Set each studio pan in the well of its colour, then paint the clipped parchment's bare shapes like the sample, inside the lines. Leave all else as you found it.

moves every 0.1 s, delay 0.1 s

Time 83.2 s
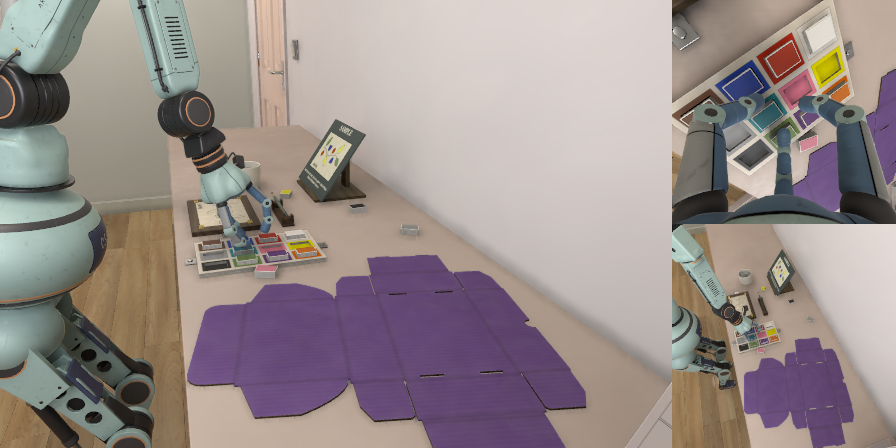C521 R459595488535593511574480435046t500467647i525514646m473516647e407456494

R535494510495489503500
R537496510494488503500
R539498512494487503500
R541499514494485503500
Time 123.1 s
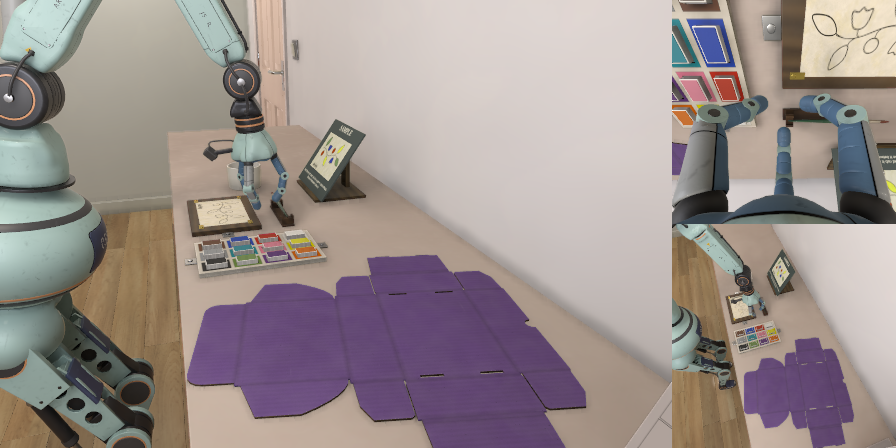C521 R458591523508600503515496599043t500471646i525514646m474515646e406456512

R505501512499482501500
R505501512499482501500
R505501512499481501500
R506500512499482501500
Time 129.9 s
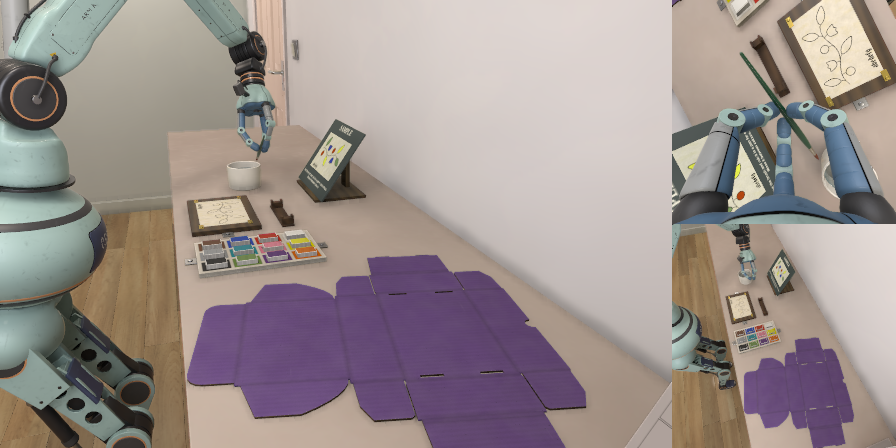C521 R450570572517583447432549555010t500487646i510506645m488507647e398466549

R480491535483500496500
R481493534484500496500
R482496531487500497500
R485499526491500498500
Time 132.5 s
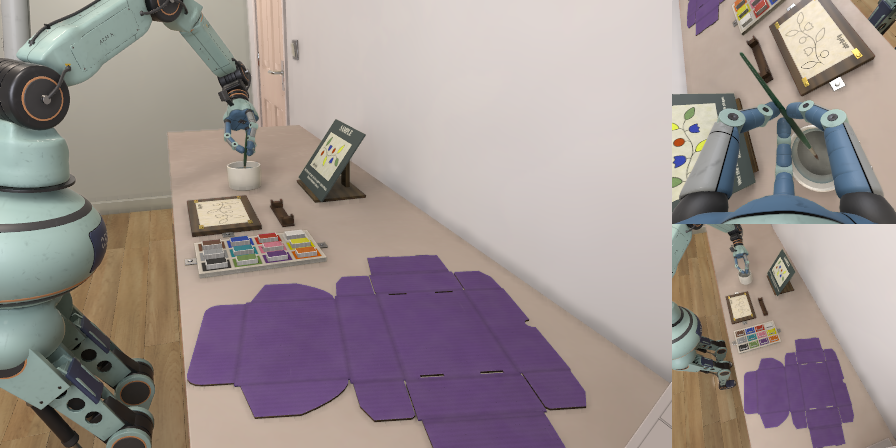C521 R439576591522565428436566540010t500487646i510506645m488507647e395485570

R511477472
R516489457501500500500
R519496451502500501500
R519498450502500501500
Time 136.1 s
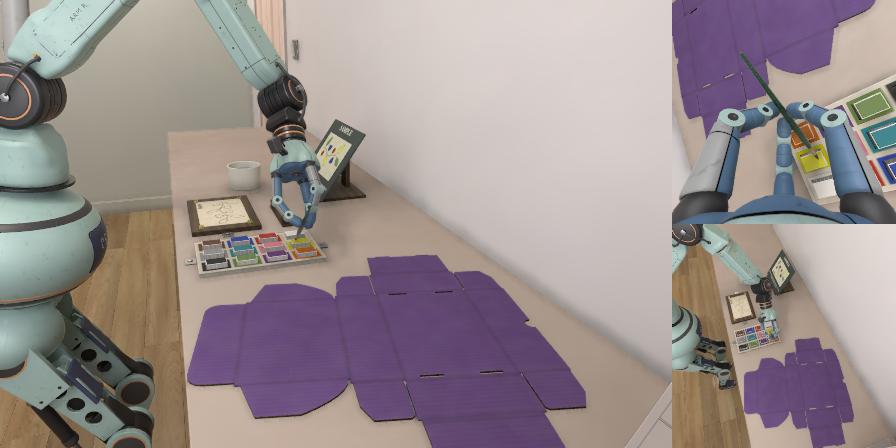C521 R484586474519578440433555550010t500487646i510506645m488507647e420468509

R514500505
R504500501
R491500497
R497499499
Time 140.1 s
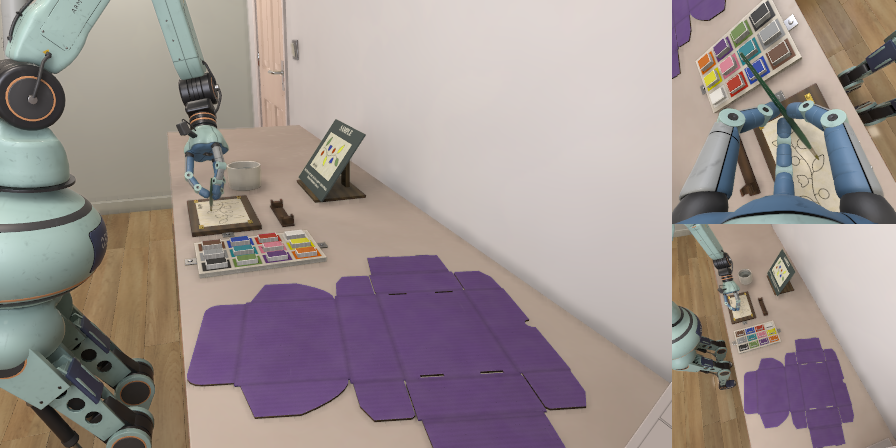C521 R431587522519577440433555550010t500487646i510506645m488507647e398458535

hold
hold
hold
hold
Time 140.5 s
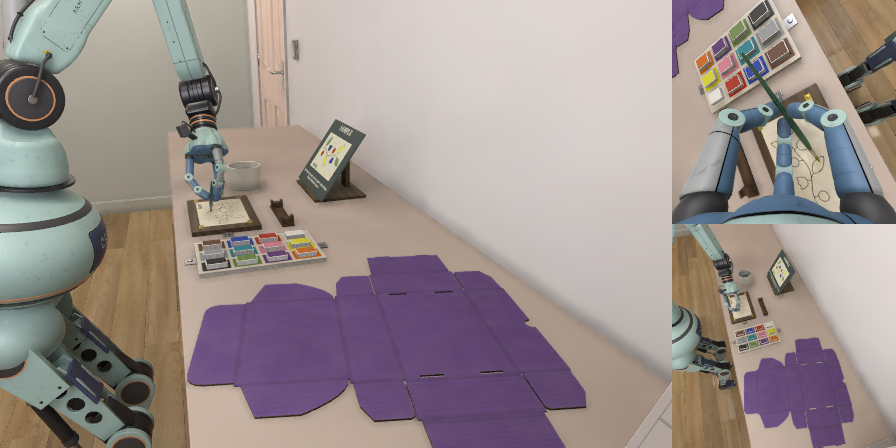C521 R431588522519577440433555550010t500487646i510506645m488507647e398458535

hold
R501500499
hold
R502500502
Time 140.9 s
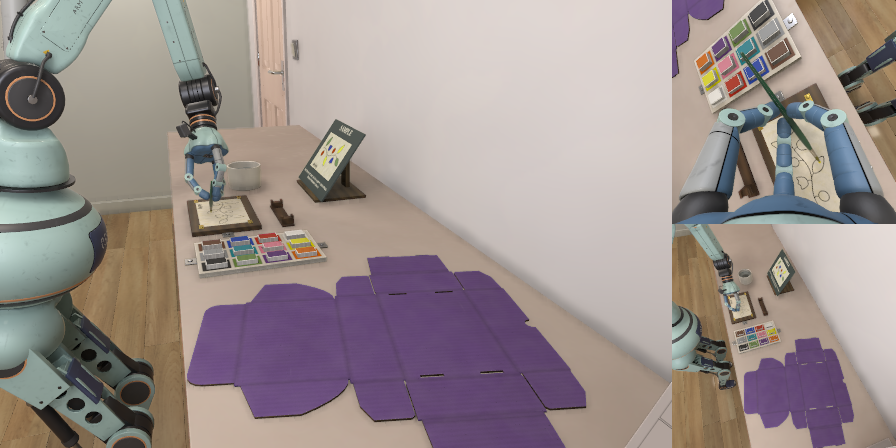C521 R431588522519577440433555550010t500487646i510506645m488507647e398458535

R504500505
R505500506
R504500506
R502500505
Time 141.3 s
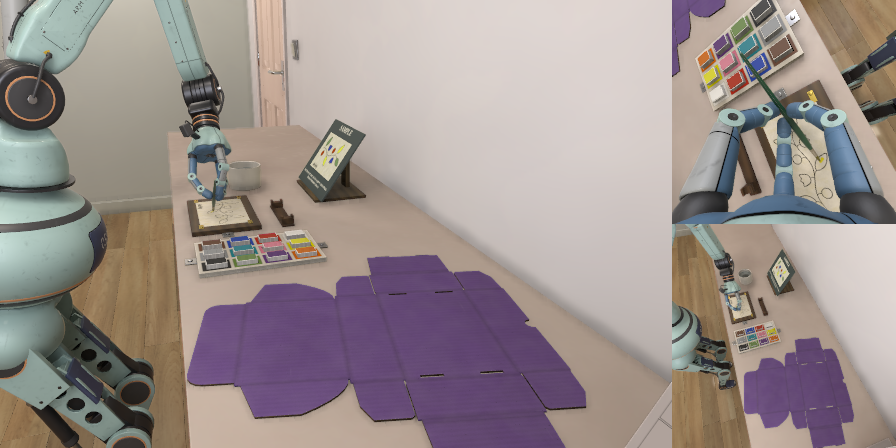C521 R432588524519578440433555550010t500487646i510506645m488507647e399459536

R500500504
R497500500
R495500496
R495500494
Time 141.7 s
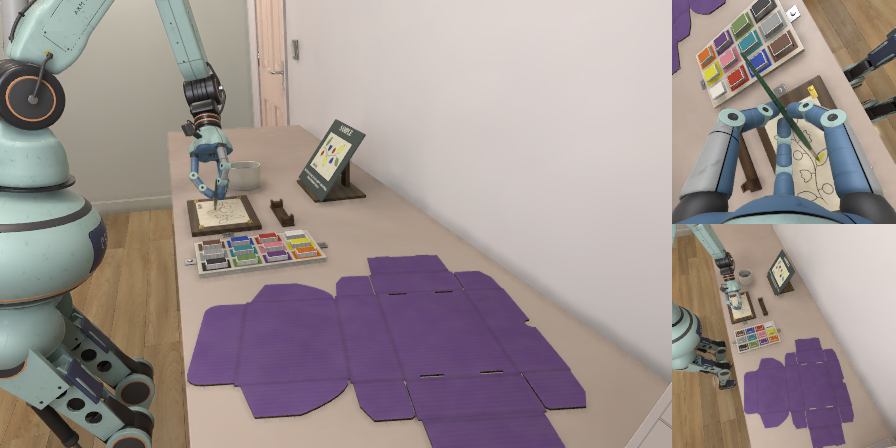C521 R432588524519577440433555550010t500487646i510506645m488507647e398459536

R496500494
R497500495
R498500495
R498500495
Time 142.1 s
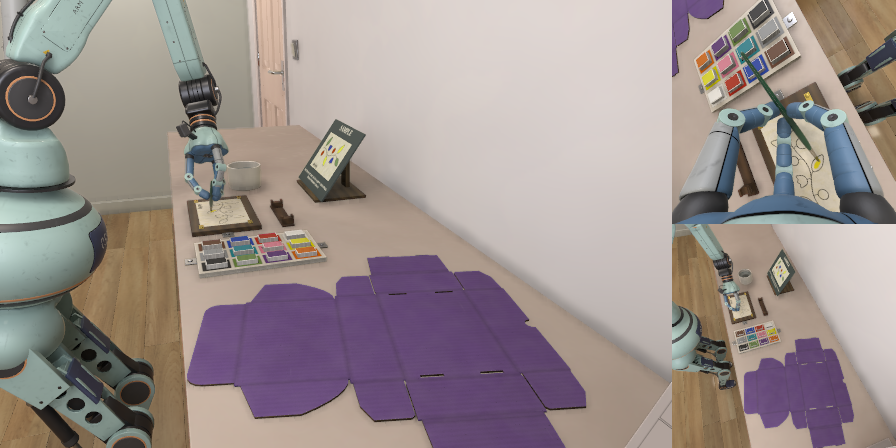C521 R430588522519578440433555550010t500487646i510506645m488507647e398458535

R497500496
R498500497
R499500497
R502500499
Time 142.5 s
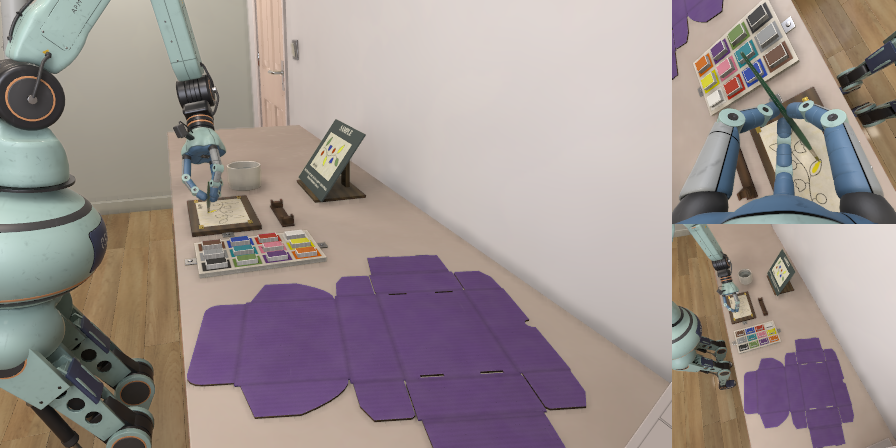C521 R429588520519578440433555550010t500487646i510506645m488507647e398458535

R504500502
R506500504
R506500504
R505500504
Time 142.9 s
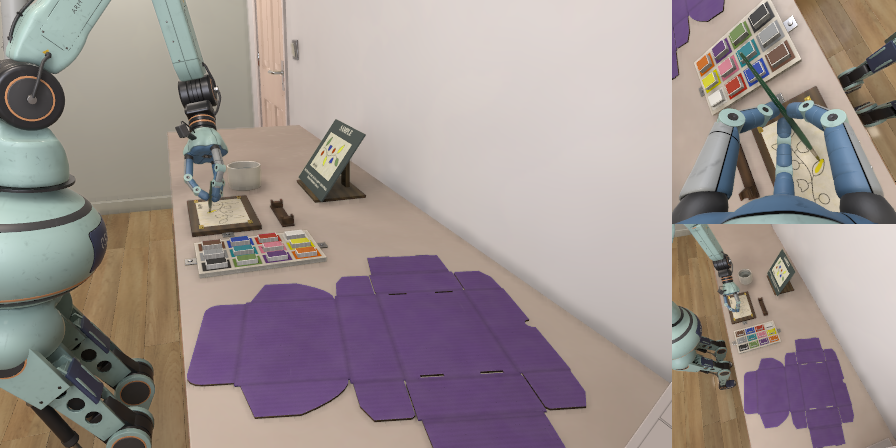C521 R431588521519577440433555550010t500487646i510506645m489507646e399458535

R505500505
R504500506
R503500506
R502500505
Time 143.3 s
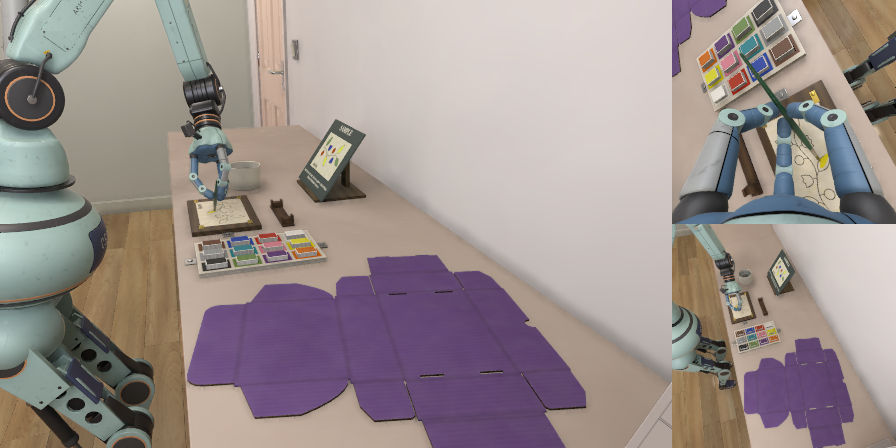C521 R433588524519578440433555550010t500487646i510506645m489507646e399459536

R500500505
R500500505
R500500504
R499500502
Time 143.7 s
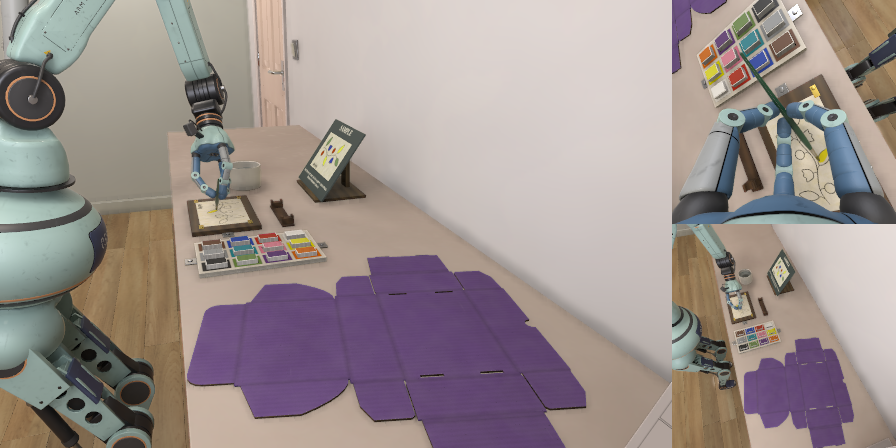C521 R434588526519577440433555550010t500487646i510506645m489507646e399459537

R497500500
R496500498
R495500497
R495500497
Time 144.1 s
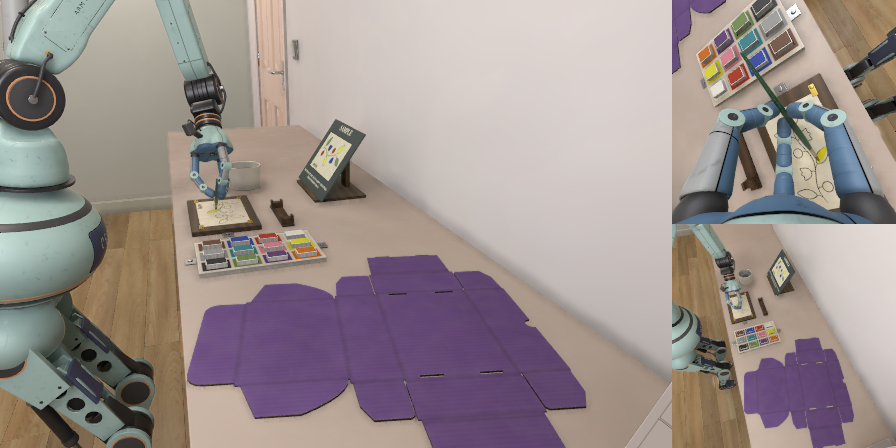C521 R432588525519577440433555550010t500487646i510506645m488507647e398459537

R496500497
R496500496
R496500494
R497500493
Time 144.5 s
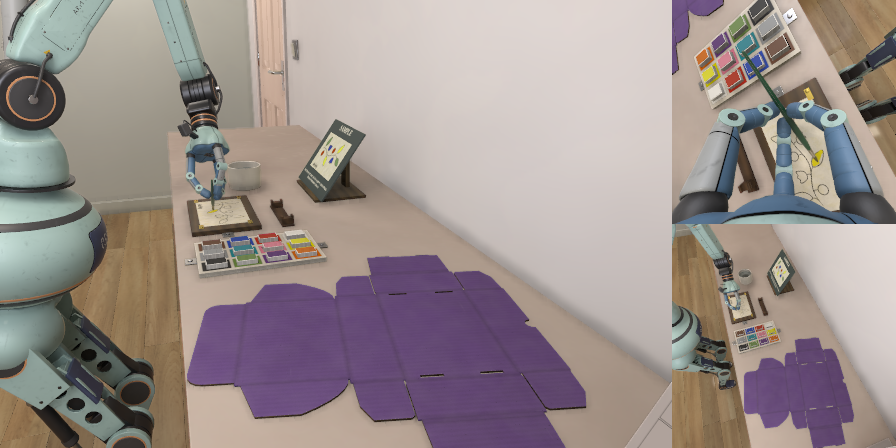C521 R430588524519577440433555550010t500487646i510506645m488507647e398458536

R498499493
R499497497
R500495500
R500496501
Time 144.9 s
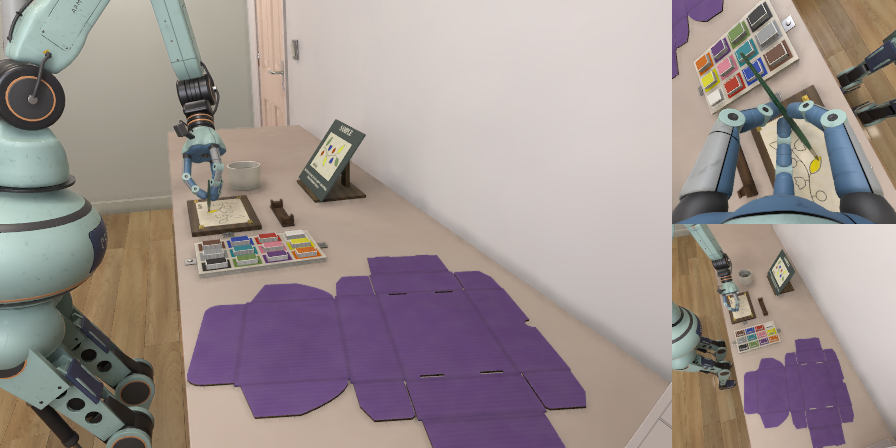C521 R430587522519578440433555550010t500487646i510506645m488507647e397457535

hold
hold
hold
R500494501
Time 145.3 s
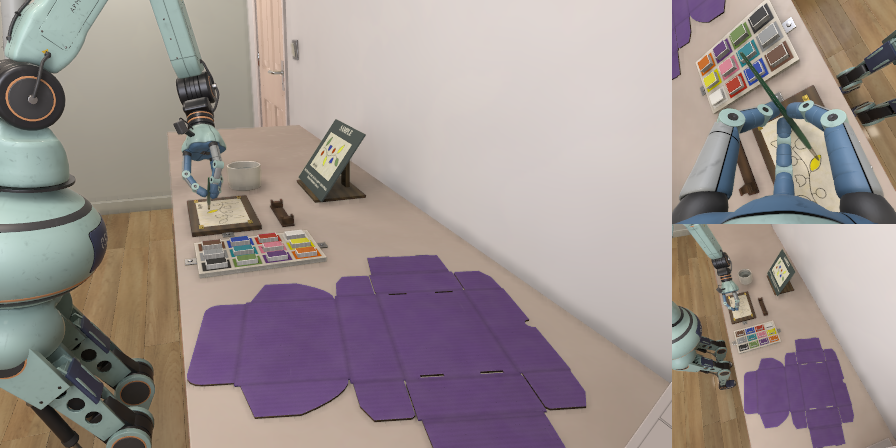C521 R430586522519578440433555550010t500487646i510506645m488507647e397457534

R500486503
R501477510499500500500
R502471520498500499500
R504473533497500499500
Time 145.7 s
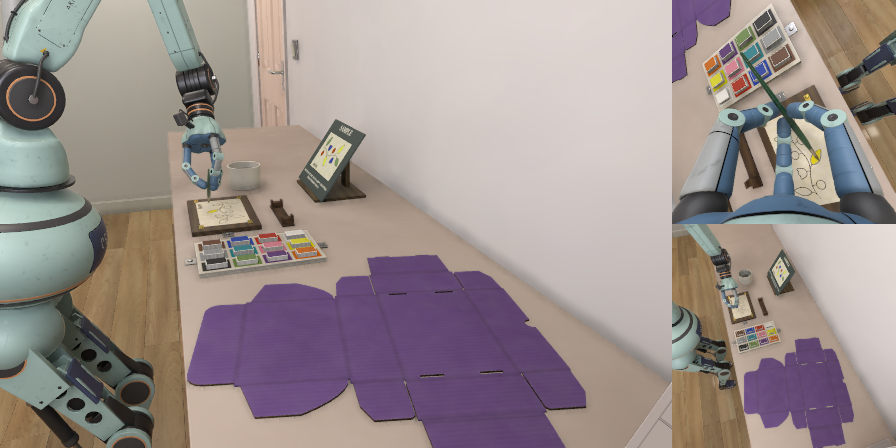C521 R430579525519577439434556550010t500487646i510506645m488507647e391453532

R506478542496501499500
R507484548496501499500
R507489551496500499500
R507494551496500499500
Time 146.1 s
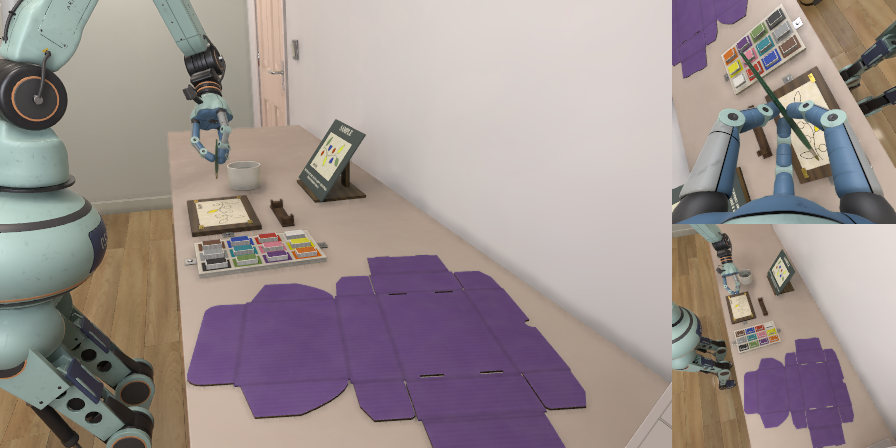C521 R432570543520573435435560547010t500487646i510506645m488507647e391456540

R507497551496500499500
R508498552496500499500
R507499552496500499500
R507500550496499498500
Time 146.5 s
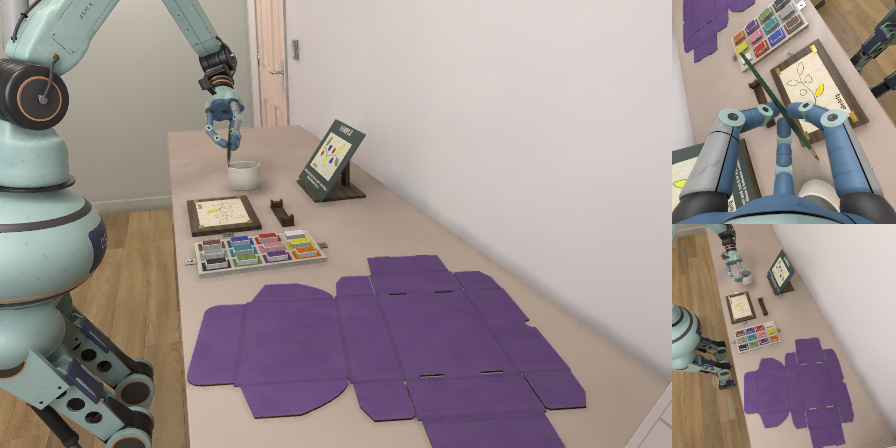C521 R435568566521569430436563543010t500487646i510506645m488507647e393467555

R507502549497499498500
R507507547497500499500
R506514540
R504522523
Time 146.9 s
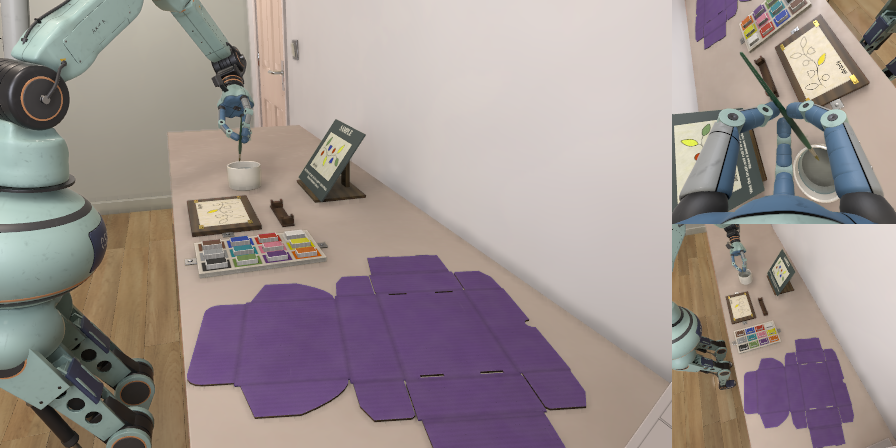C521 R438570587522565427437567540010t500487646i510506645m488507647e395483568

R502526507500499499500
R500522499
R500514499
hold
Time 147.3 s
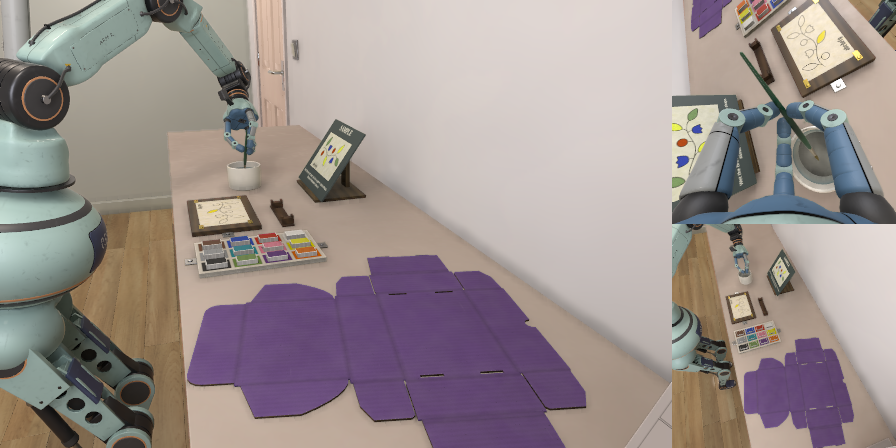C521 R439579591523564427437567539010t500487646i510506645m488507647e396489572

R500502500
hold
hold
R500494500
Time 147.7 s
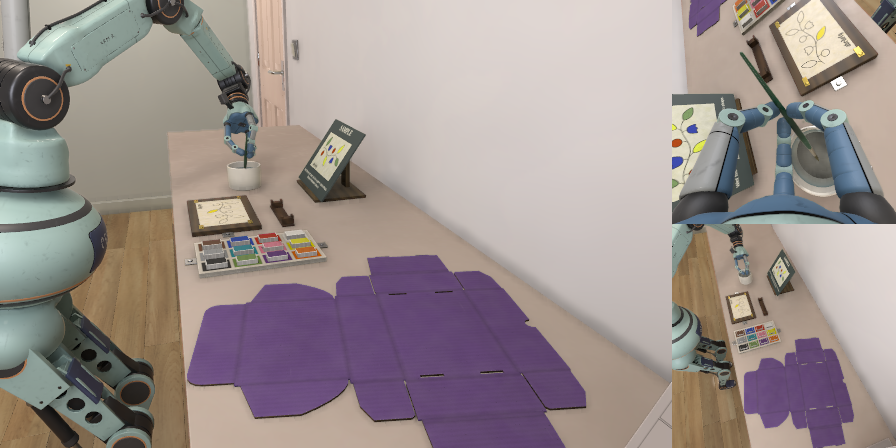C521 R439580591523564427437567539010t500487646i510506645m488507647e396489572

R501486499
R502476495
R504470488
R510477473501500501500
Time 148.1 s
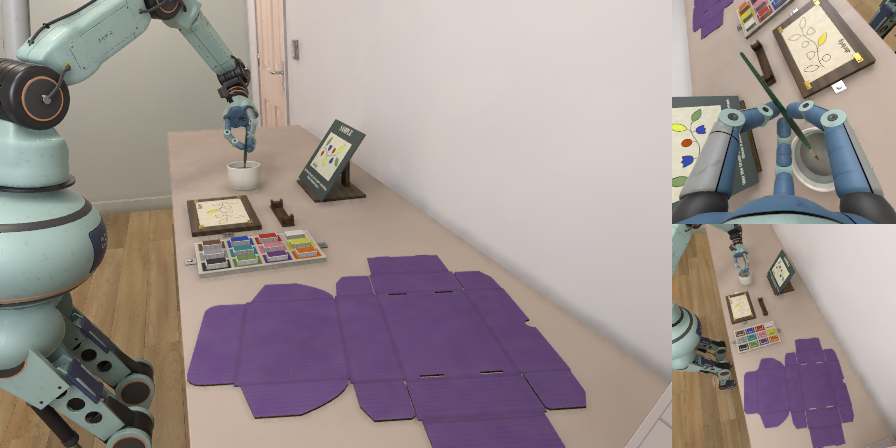C521 R439573589523564427437567539010t500487646i510506645m488507647e395482568

R516488458
R519495452502501501500
R520498450
R519499450502500500500
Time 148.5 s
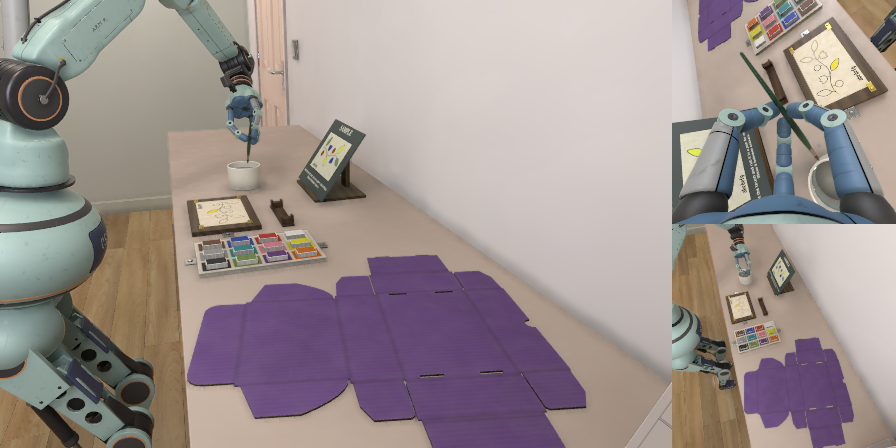C521 R446568571522566429436565541010t500487646i510506645m488507647e398471556

R519500451
R518500452502500501500
R519501451502500501500
R519501451502500500500
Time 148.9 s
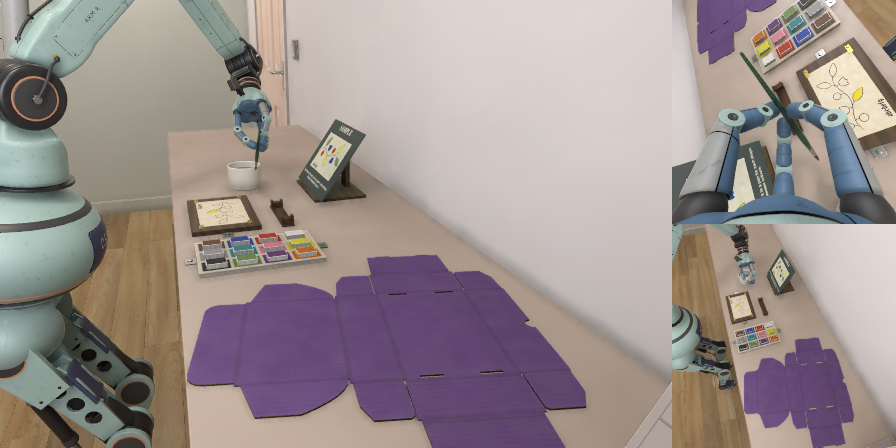C521 R455568550521569431436563543010t500487646i510506645m488507647e401464543

R518501452502500500500
R519501451
R519501451501500500500
R519501451502500501500
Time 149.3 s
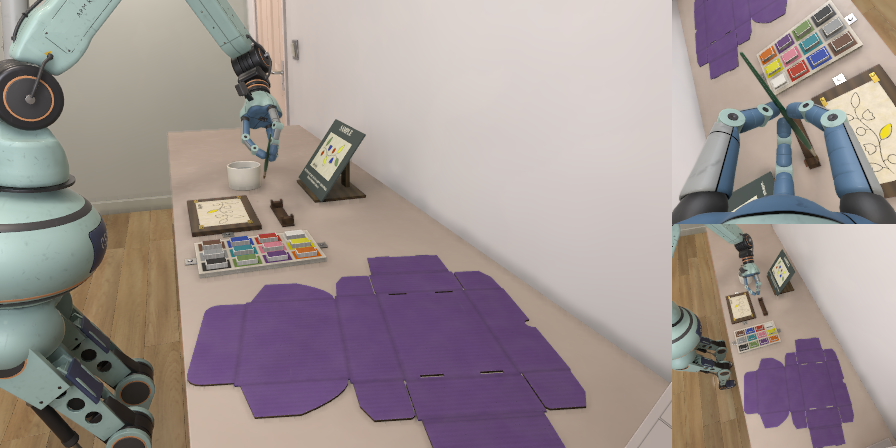C521 R463569528521571432435562545010t500487646i510506645m488507647e404460532

R519500451
R518501451502499500500
R518503451502500500500
R518504452502500500500
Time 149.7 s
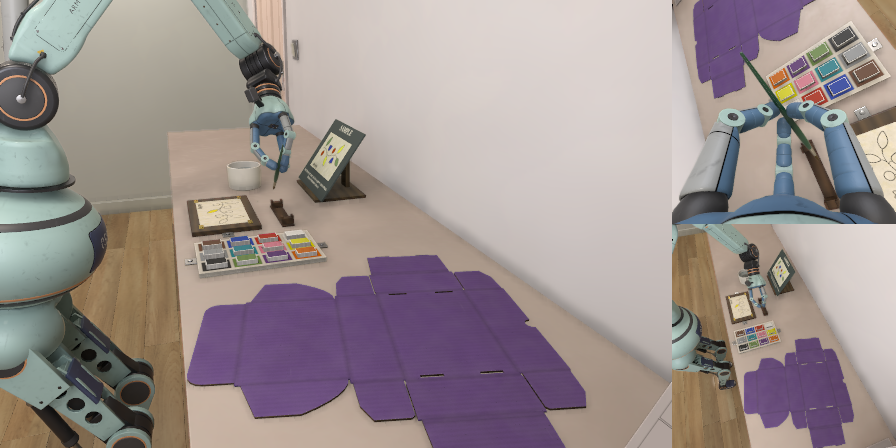C521 R471569507520573435435559547010t500487646i510506645m488507647e406458522

R519507452
R518510453501500500500
R517514456502500500500
R515518462
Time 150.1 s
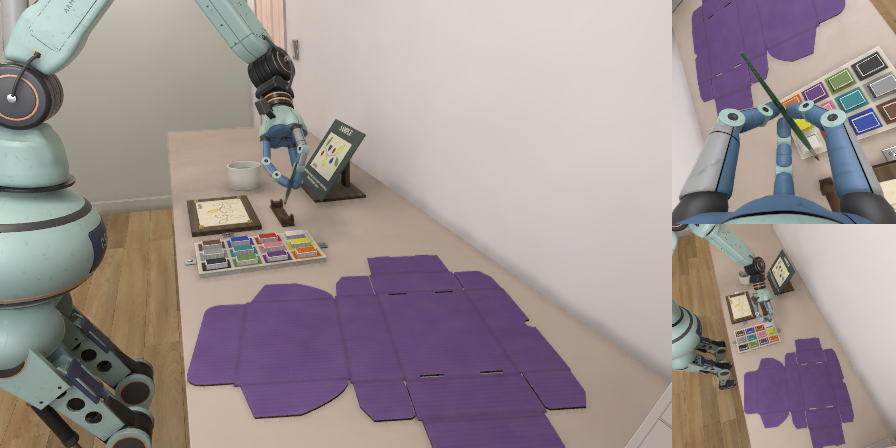C521 R479573486519575437434558549010t500487646i510506645m488507647e412461513

R512520471501500500500
R508520481
R504516491
R501512497500499500500
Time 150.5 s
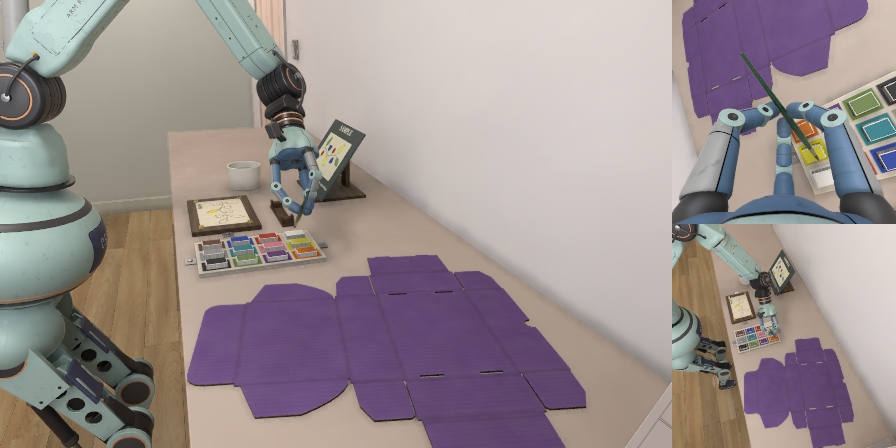C521 R483582475519576438434556550010t500487646i510506645m488507647e418466509

R500509499
R500505499
R500503500
R500503500
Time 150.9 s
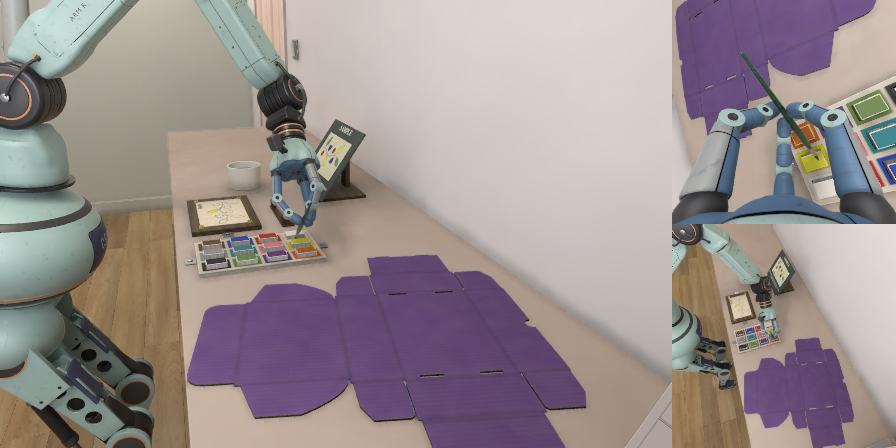C521 R484585474519576438434556549010t500487646i510506645m488507647e420467509

R500503500
R500502500
R501502501
R509502503
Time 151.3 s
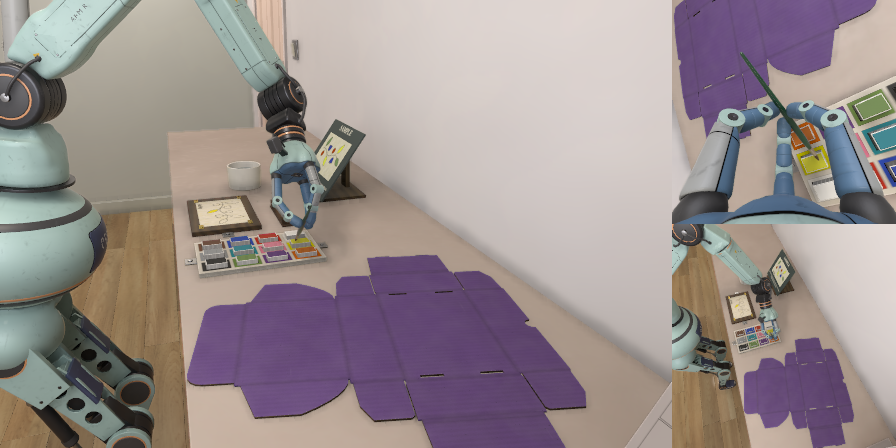C521 R484586474519576438434556549010t500487646i510506645m488507647e420468509

R515501505
R504500501
R490500497
R497500499
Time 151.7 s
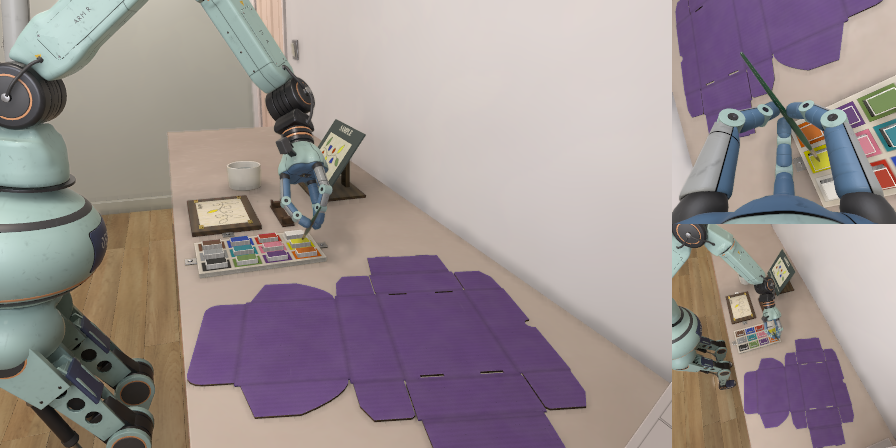C521 R486586475519576438434556549010t500487646i510506645m488507647e421469509

R510499503
R503500501
R490500497
R497500499
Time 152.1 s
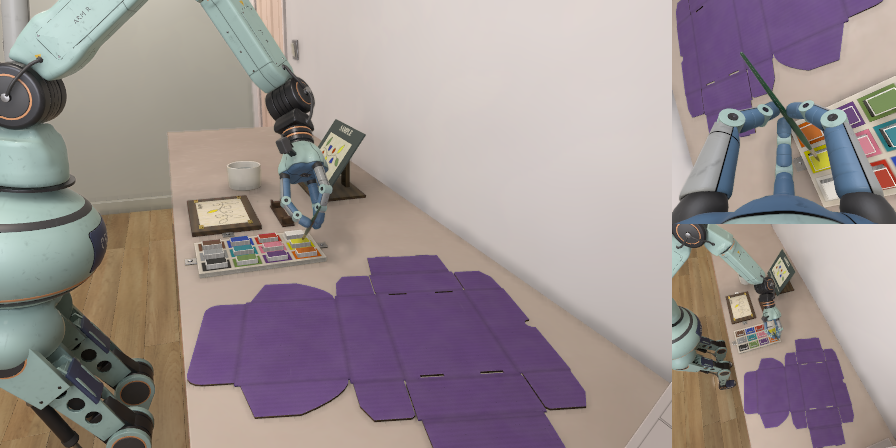C521 R486586475519576438434556549010t500487646i510506645m488507647e421469509

R511499504
R510496506
R499491507
R484489515
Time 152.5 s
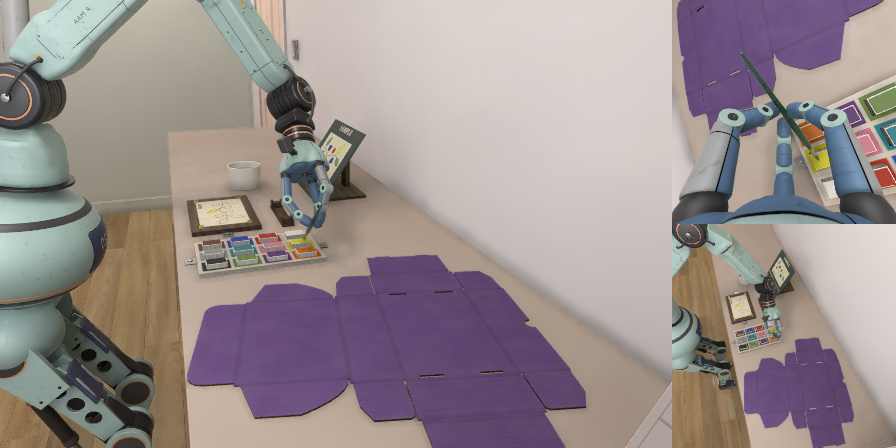C521 R488585476519576438434556549010t500487646i510506645m488507647e421469510

R473491524
R465494531
R463497534
R461499535
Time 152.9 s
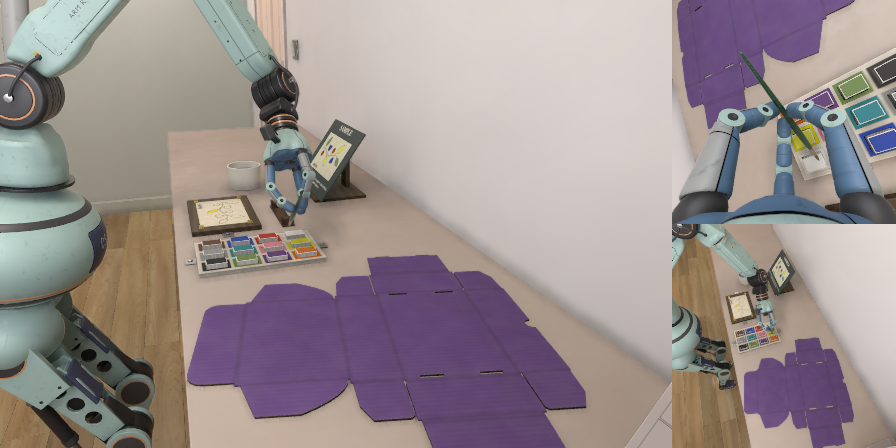C521 R476581487520576438434557549010t500487646i510506645m488507647e413462516

R461500536
R461501536
R461502535
R463503533
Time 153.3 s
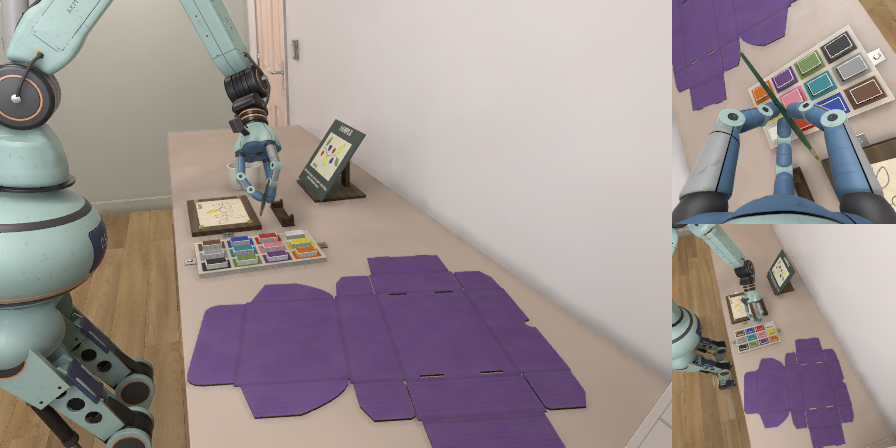C521 R459581503520576438434557549010t500487646i510506645m488507647e405458523

R468505529
R476507522
R483509515
R491509508
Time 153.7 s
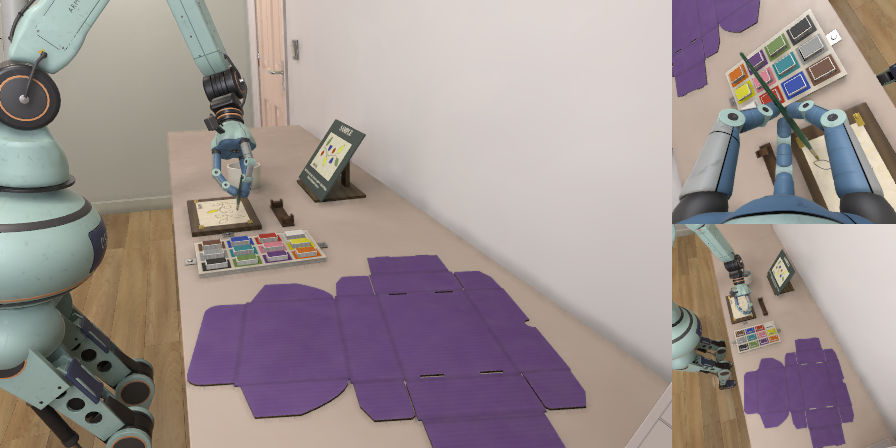C521 R446584514520576438434557549010t500487646i510506645m488507647e402458529

R497508503
hold
hold
hold
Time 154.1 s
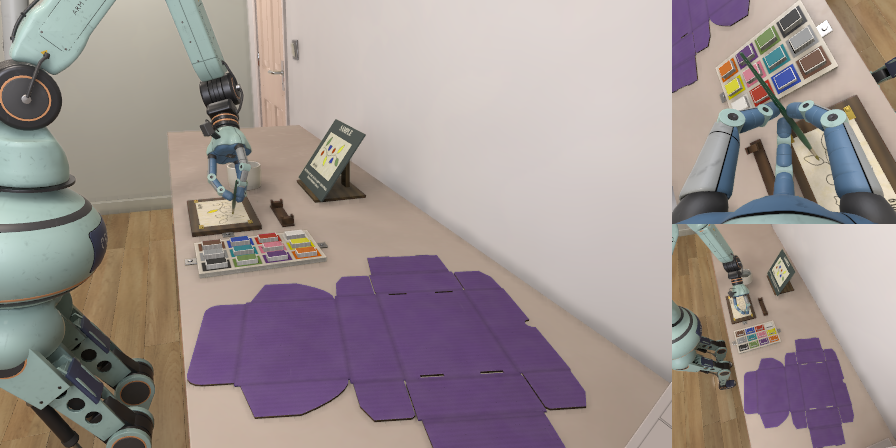C521 R445586515519576438434557549010t500487646i510506645m488507647e403460531

R501503499
R501505499
hold
R500501500
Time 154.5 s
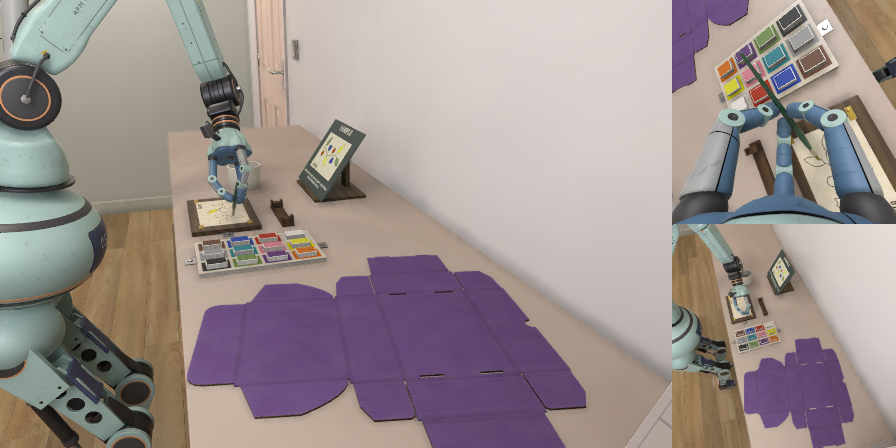C521 R445587515519576438434556549010t500487646i510506645m488507647e404460531

hold
hold
hold
hold
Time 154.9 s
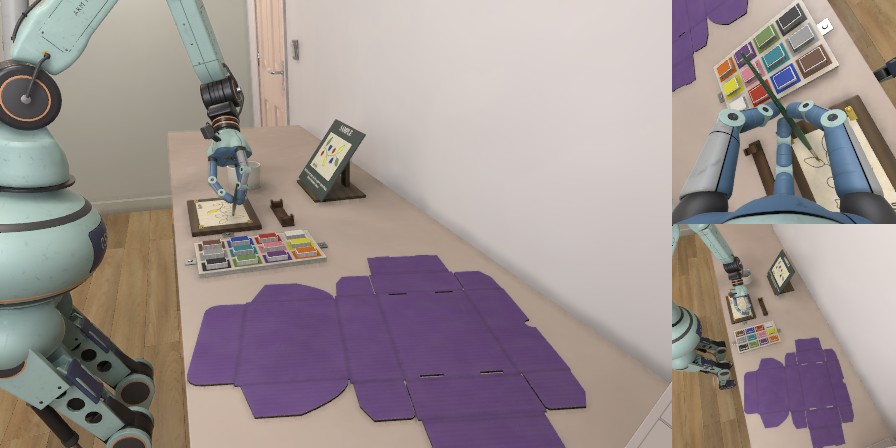C521 R445588515519576438434556549010t500487646i510506645m488507647e404460531

hold
R504501499
R509501498
R511500498
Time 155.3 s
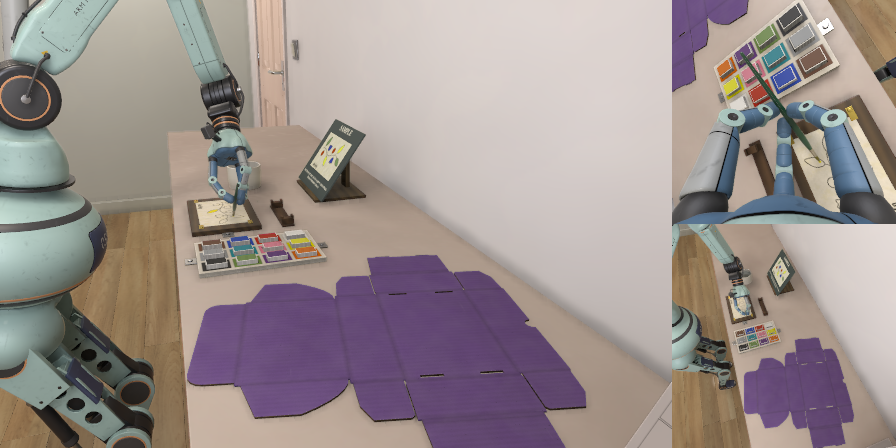C521 R446588514519576438434556549010t500487646i510506645m488507647e405461531

R509500500
R502500502
R496500503
R492500502
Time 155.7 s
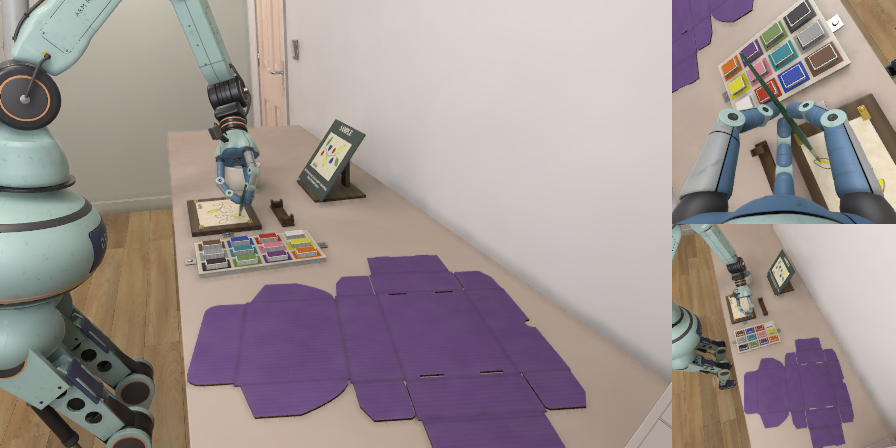C521 R449588515519576438434556549010t500487646i510506645m488507647e406461531

R492500502
R493500501
R493500500
R495500500
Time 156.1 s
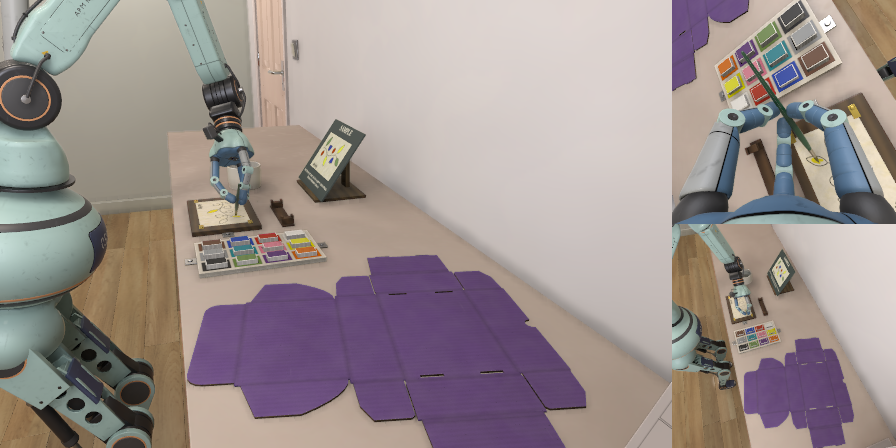C521 R445588515519576438434557549010t500487646i510506645m488507647e404461531

R497500501
R498500500
hold
R500500498
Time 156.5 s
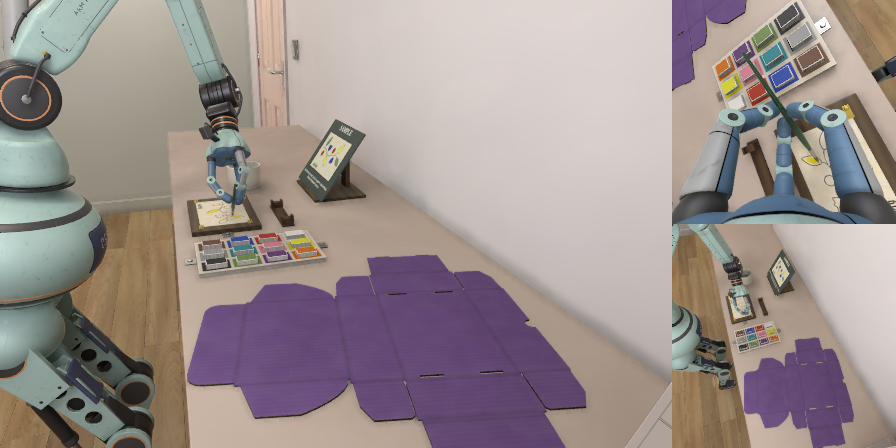C521 R444588515519576438434557549010t500487646i510506645m488507647e404460531

R502500497
R503500497
R504500497
R505500497
